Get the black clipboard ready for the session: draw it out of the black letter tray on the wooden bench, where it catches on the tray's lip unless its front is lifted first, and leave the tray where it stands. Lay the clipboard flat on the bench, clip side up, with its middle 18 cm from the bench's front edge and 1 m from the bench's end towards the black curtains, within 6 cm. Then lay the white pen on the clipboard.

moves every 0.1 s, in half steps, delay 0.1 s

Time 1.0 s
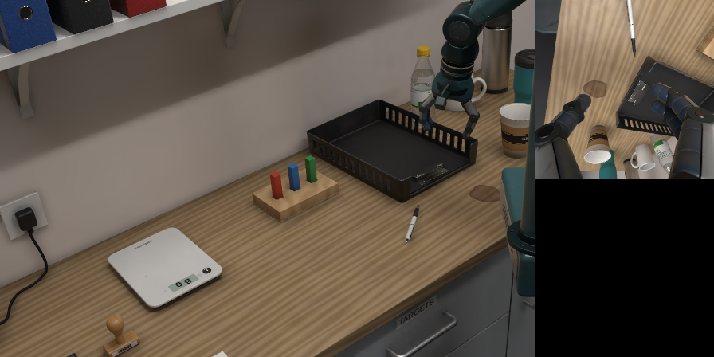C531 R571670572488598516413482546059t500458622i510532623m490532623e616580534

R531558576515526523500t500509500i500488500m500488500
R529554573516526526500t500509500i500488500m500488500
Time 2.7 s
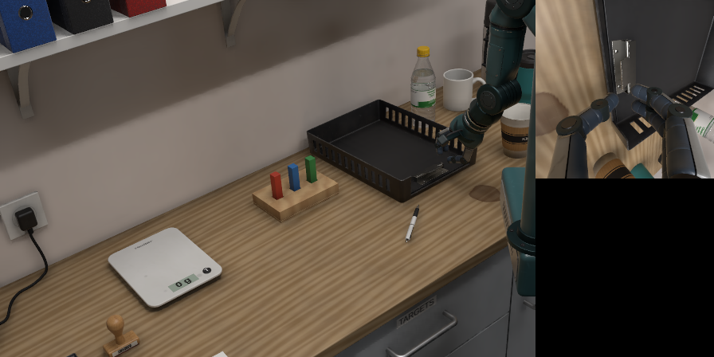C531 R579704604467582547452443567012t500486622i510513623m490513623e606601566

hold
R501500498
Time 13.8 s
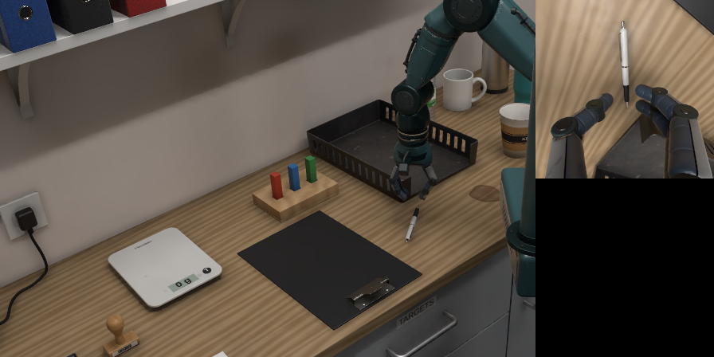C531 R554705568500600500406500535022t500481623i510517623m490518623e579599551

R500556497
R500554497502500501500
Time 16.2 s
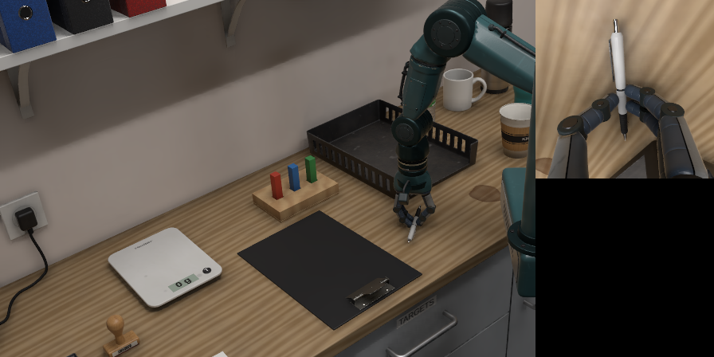C531 R554721568500600500406500535005t500487622i510506623m490507623e572611555

R501456498
R504442498t500506498i500495498m500495498
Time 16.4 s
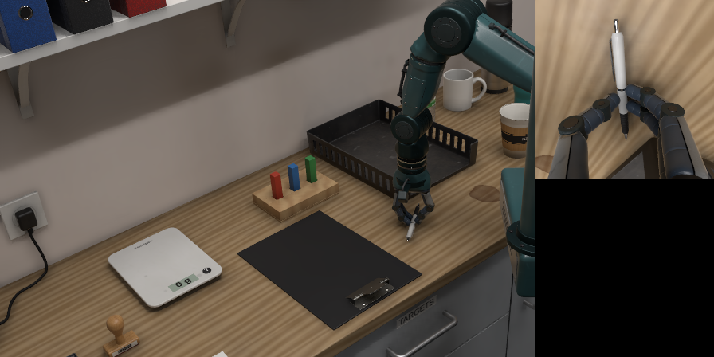C531 R553719568500600500406500535005t500488622i510507624m490508623e572609555

R504448498
R502464497
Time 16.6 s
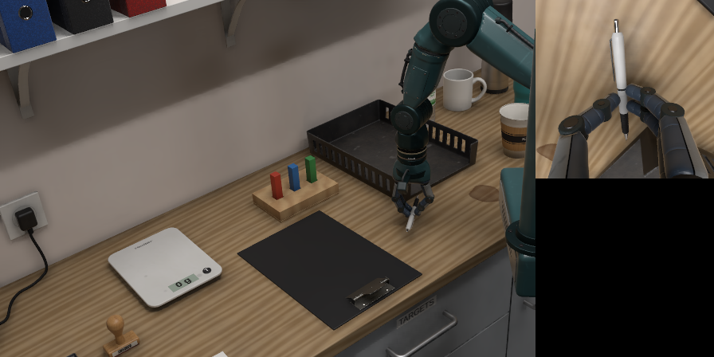C531 R554713568500600500406500535005t500488622i510507624m490508623e575604553

R501480498
hold
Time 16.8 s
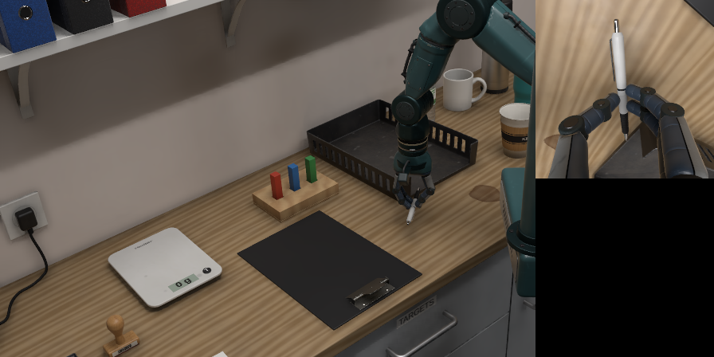C531 R554709568499600500406499535005t500488622i510507624m490508623e577602552

hold
hold
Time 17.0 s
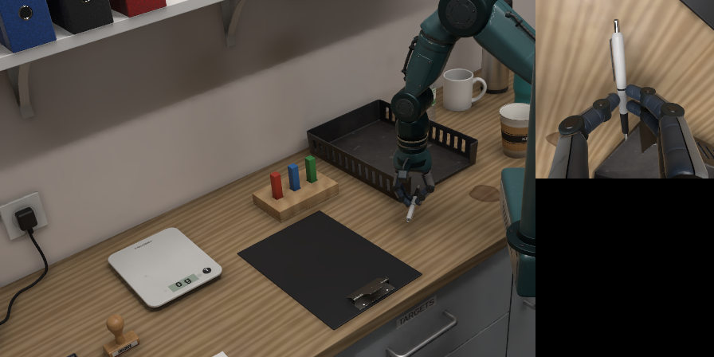C531 R554708568500600500406500535005t500488622i510507624m490508623e577601552

R490498490500506500500
R475498480500510500500
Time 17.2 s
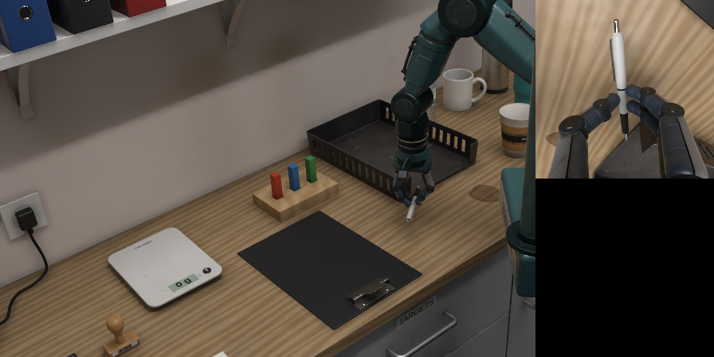C531 R554708568500600500406500535005t500488622i510507624m490508623e577601552

R454498467500518500500
R439496459500526500500
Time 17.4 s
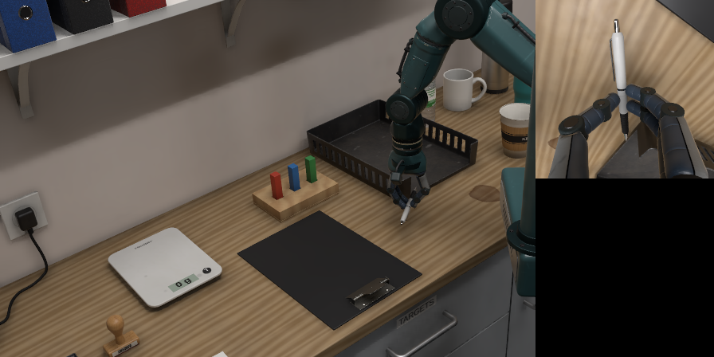C531 R550708566500600500408500540005t500488622i510507624m490508623e575601550

R427494450500530500500
R422496447500532500500
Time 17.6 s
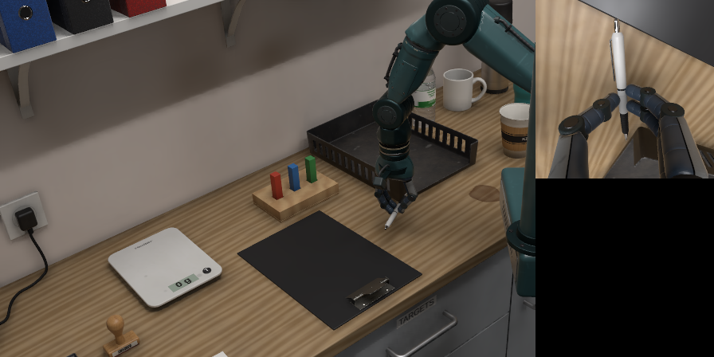C531 R542708561500600500413500550005t500488622i510507624m490507623e571602547

R421496446502534501500
R421494446500534503500
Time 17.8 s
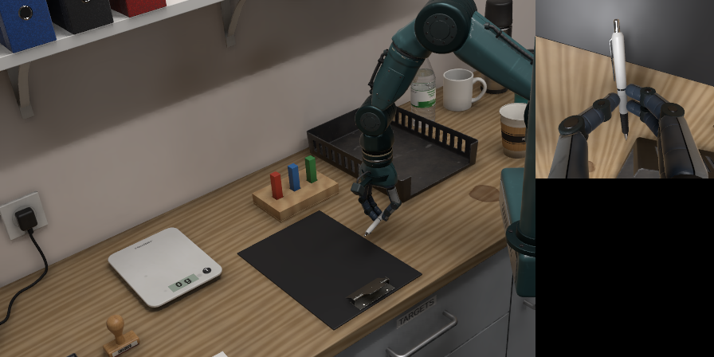C531 R533708555500600500420500560005t500488622i510507624m490508623e565603542

R421494446499534502500
R424500448500532500500
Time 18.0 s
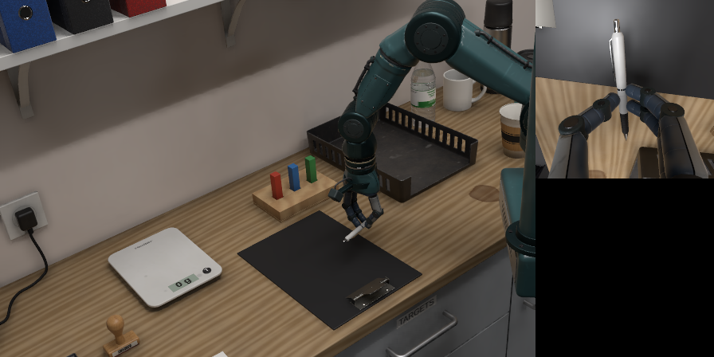C531 R524707550500600500429500570005t500488622i510507624m490508623e560605538

R437518457502526501500
R453536466500518503500
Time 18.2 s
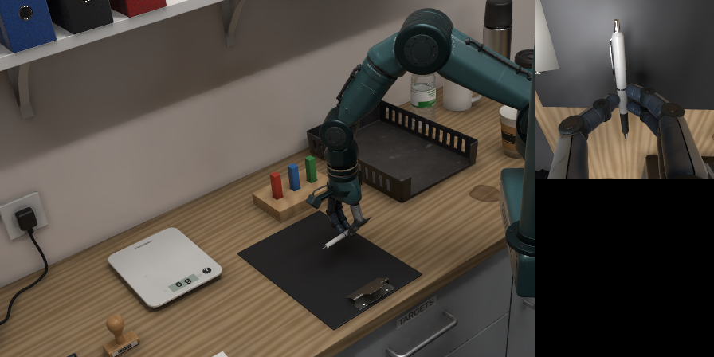C531 R515708544501600500437500578005t500488622i510507624m490508623e555608533

R472546480
R487548491
